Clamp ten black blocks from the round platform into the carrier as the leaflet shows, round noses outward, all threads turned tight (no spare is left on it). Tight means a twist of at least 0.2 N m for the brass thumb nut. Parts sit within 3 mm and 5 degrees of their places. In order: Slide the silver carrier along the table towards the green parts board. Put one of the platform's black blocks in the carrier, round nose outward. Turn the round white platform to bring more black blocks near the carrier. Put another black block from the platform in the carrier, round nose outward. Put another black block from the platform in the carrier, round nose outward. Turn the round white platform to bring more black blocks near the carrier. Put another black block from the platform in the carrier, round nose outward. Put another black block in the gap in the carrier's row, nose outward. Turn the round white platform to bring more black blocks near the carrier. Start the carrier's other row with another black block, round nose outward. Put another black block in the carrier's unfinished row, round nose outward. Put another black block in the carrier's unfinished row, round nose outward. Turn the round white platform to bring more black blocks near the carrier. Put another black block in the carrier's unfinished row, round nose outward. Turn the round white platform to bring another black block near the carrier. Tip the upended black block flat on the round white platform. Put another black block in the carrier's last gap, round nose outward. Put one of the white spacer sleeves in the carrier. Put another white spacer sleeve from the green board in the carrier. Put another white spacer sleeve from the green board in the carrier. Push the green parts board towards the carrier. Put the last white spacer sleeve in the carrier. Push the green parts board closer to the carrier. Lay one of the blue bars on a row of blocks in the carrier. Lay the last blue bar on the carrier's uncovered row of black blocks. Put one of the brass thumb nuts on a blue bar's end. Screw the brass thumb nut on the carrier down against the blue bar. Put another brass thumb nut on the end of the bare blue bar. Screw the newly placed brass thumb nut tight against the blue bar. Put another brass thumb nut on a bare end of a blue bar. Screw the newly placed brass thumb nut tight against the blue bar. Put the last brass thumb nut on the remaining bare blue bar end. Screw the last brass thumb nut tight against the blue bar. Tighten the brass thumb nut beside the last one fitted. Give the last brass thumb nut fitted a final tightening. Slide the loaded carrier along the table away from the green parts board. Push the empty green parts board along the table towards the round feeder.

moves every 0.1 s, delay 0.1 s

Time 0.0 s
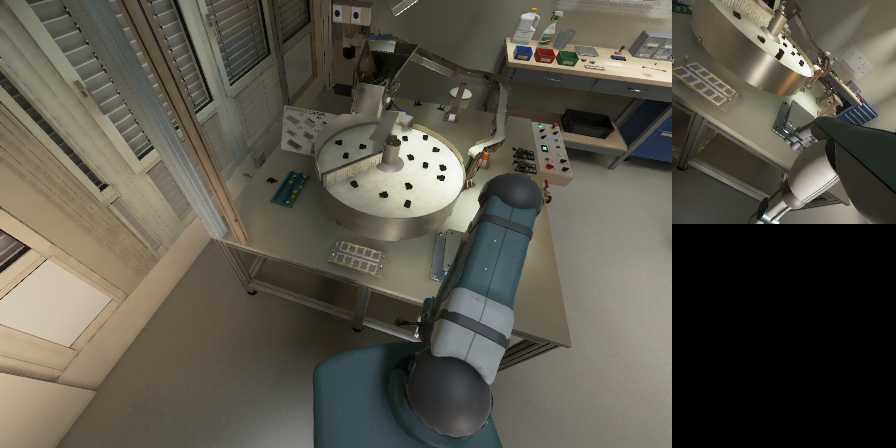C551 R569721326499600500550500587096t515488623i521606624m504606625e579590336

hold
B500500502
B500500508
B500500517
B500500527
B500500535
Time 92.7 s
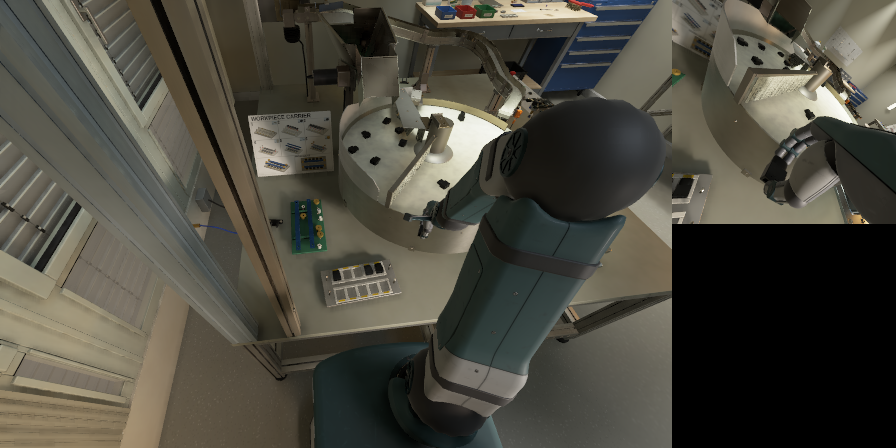C551 R563661372495600501533500594034t515522624i524571625m507571625e547535296

R457534496501489500500
R458536499501489500500
R459537499500490501500
R460537500500490501500
R460537500501489500500
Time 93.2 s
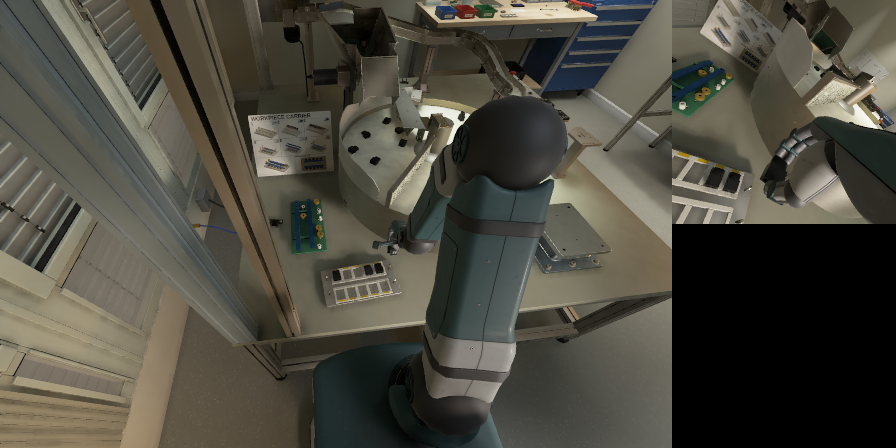C551 R542679369495600501514500599034t515522624i524571625m507571625e542543312

R460538500501489500500
R460538500501490500500
R460538500501490501500
R461538499501490500500
R465537499501491500500
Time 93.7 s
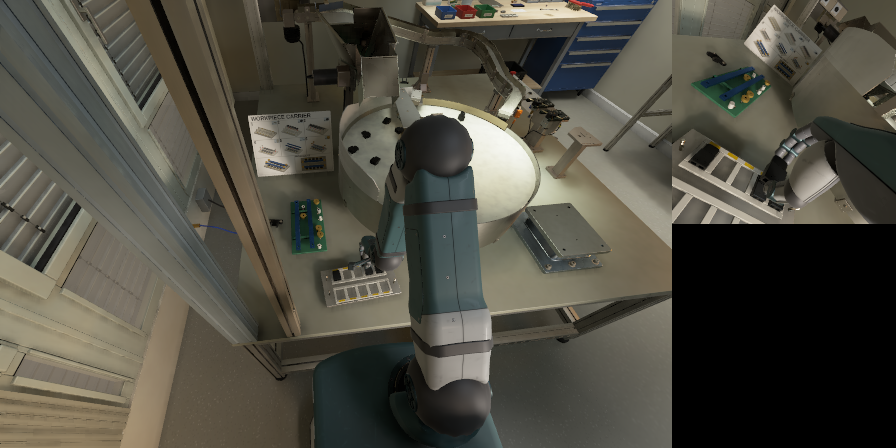C551 R522699369495600501494499600034t515522624i524571625m507571625e531559330

R472535500501493500500
R482530500501496500500
R491523500501498500500
R496513500
R499504499500500500500
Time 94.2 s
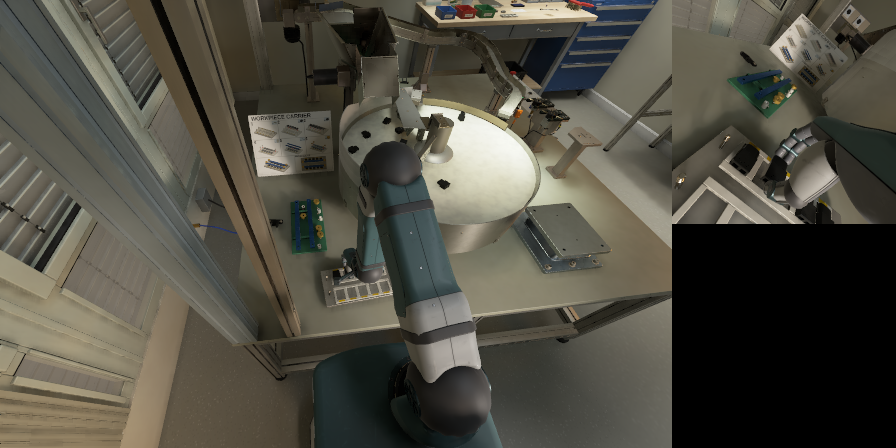C551 R510716369495600502483498599034t515522624i524571625m507571625e522576339

R499500500
hold
R500500500
R500502500
R500504500t502509499i499495499
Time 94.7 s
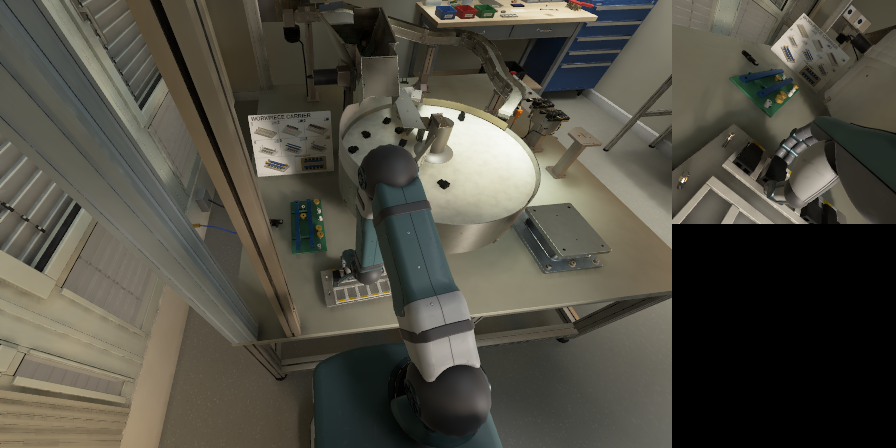C551 R510717369495600502483498599034t515522624i524571625m507571625e521577340

R500504500
R500504500
R500503500
R499502500500499500500
R498501499
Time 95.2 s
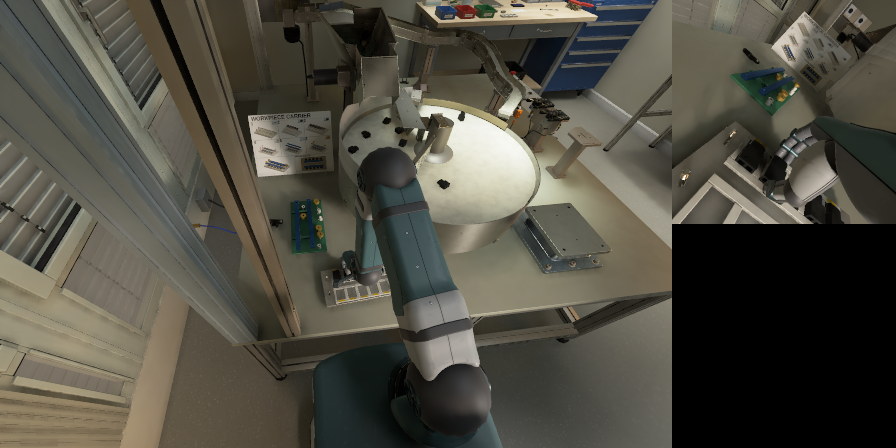C551 R510719369495600501483498599034t516522624i524571625m507571625e521579341

hold
R499501499
hold
R500501500
R501501500
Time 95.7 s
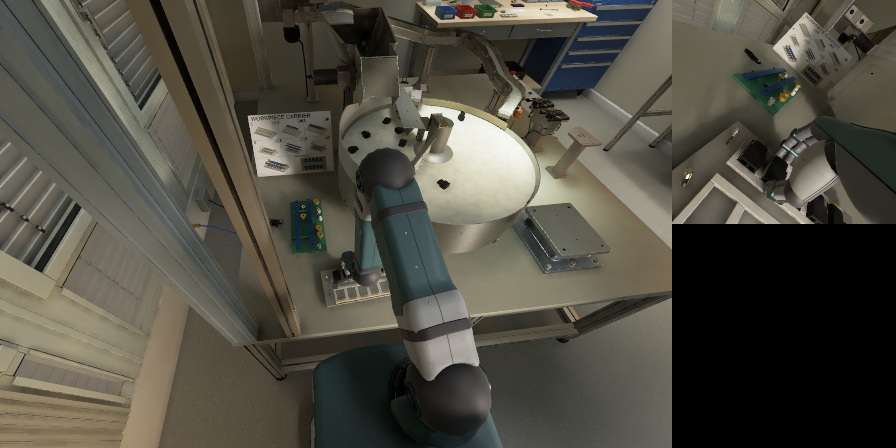C551 R509719369495600501482498598034t515522624i524571625m507571625e520579341

R500501500
Rt500510498
R500501500
hold
Rt500507499i500496499m499497499
Rt500502500i500499500m500499500
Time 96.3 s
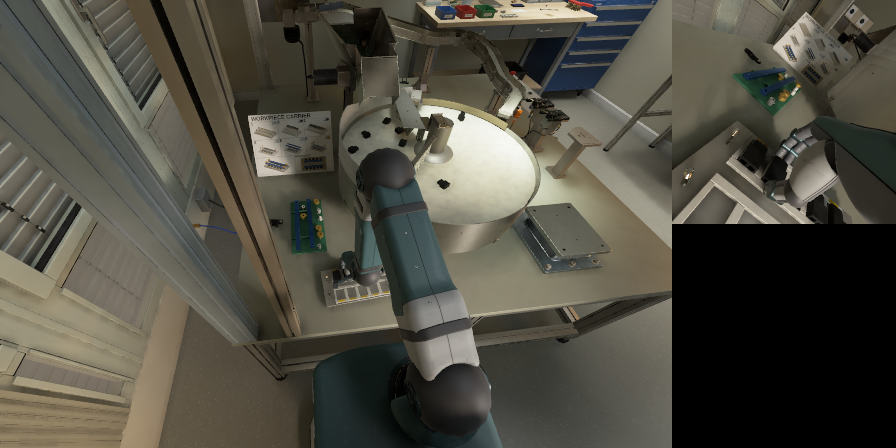C551 R509719369495600501482498598034t515522624i524571625m507571625e520579341

R500500500t500499500i500501500m500501500
R500499500t500497500i500503500m500503500
R501497500t500495500i500505500m500505500
R502487499t500483500i500516500m500517500
R505475499501501500500i500516500
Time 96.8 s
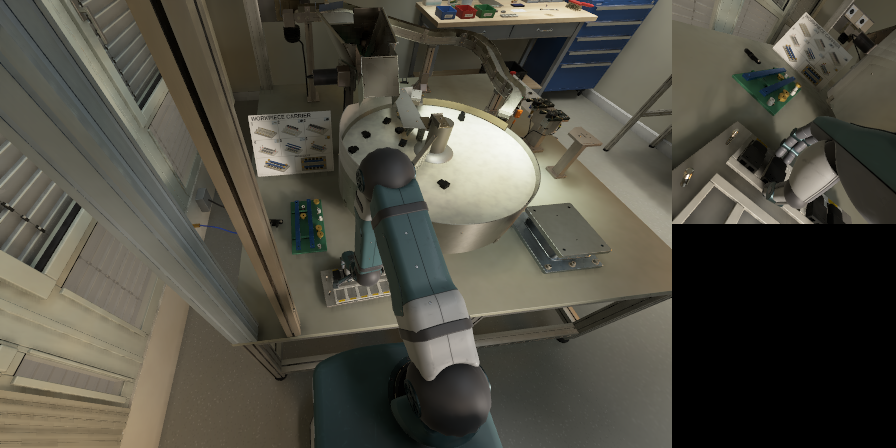C551 R509719369495600501482498598040t515519624i524574625m507574625e521579340

R515465500501504500500t500489500
R526461500501507500500i500504500
R534459500501509500500
R537458499501509500500
R538458499501509499500
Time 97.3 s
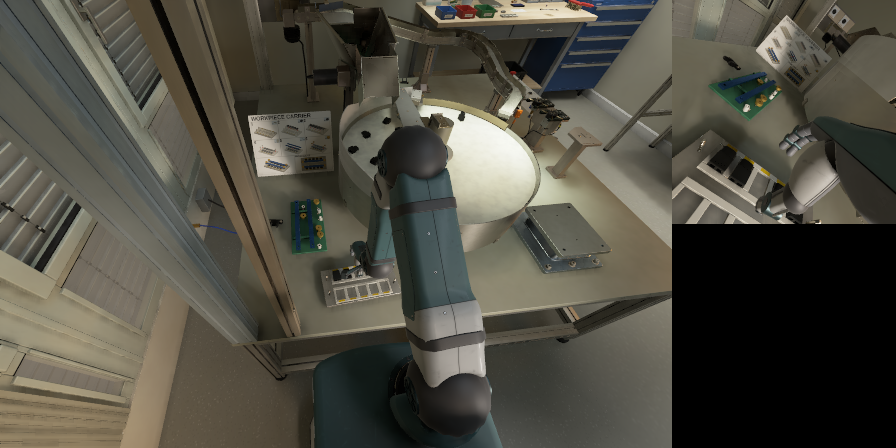C551 R519701369495600504491496600070t515504625i524589625m507589625e529562332

R538458499501510499500
R539459500501510500500
R539459500501510499500
R540458501501510499500
R541459502501510499500
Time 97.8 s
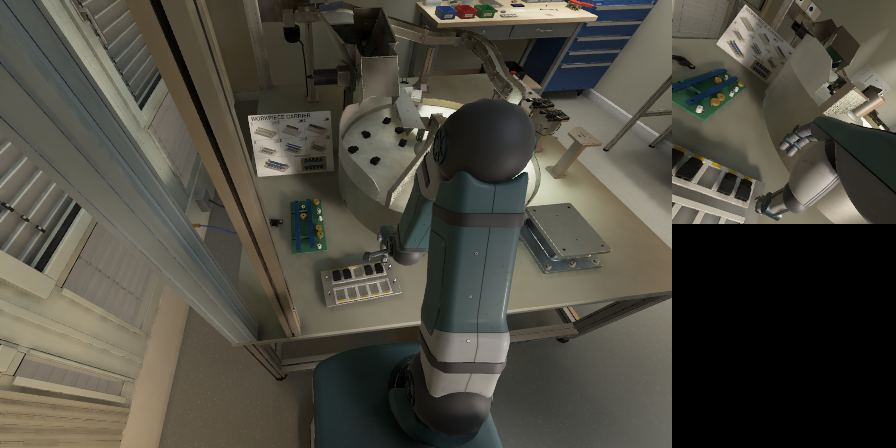C551 R538679368497600507509493599070t515504625i524589626m507589625e540543313

R542461507501510499500
R543464512501510499500
R543469520501509499500
R544475527502508499500
R542482534502507498500
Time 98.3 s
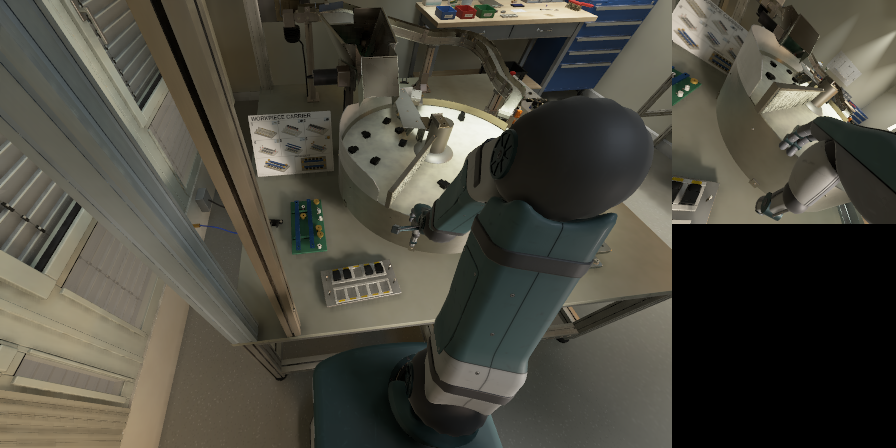C551 R559659373499600509526491596070t515504625i524589626m507589625e545534295

R540489539502505498500
R537496543502504498500
R534500545502503498500
R532503547503502498500
R530505548503502498500
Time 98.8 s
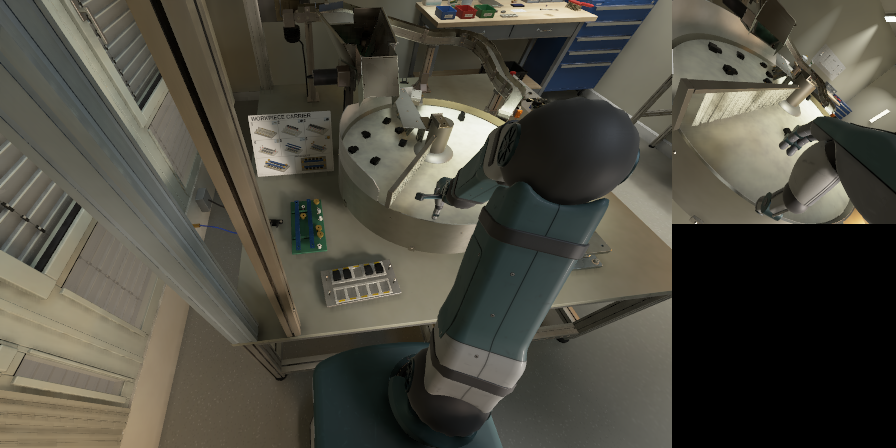C551 R579654394502599512535488593070t515504625i524589626m507589625e552539304

R529506548503502498500
R530506547
R530505547503501498500
R529505548503501498500
R528505548503501498500
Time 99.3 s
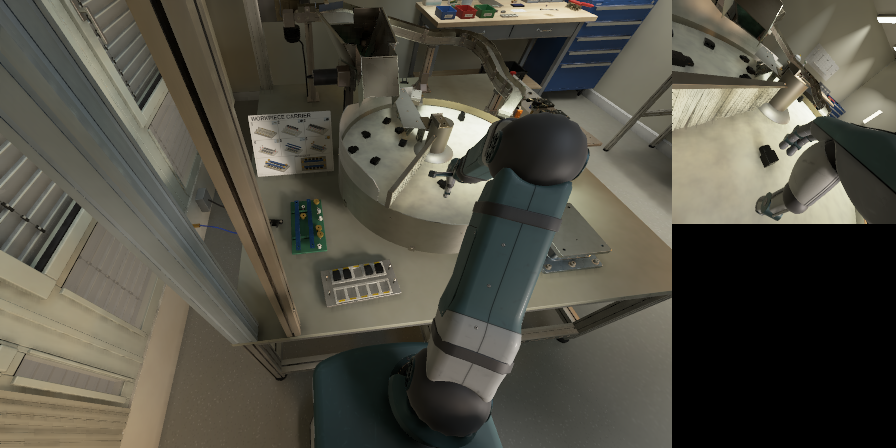C551 R595656419505599515537484591070t515504625i524589626m507589625e560553320

R527506545503501498500
R521505536
R515503526502500499500
R507501514502500499500
hold
